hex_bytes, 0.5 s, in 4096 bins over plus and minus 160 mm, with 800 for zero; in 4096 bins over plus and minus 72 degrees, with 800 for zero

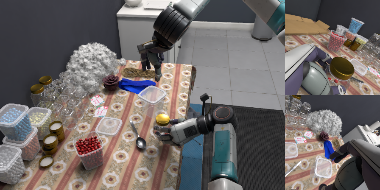R 7 451 694, 3 100 0, -44 1 90, 61, tips 15 10 122, 24 86 123, 7 85 123, -9 32 78, -18 32 70. L 40 656 640, -61 49 62, 73 3 69, 43, tips 17 -15 123, 25 -72 123, 5 -74 123, -12 -73 120, -28 -68 108. Camera 730, -3 62 79, 100 5 0

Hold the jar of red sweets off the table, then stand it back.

7D18367FD8008008005868008008008008008008008008008008008008008008007B280182F7FC7F17FAB4180080080080180F7F2800800800800800800800800800
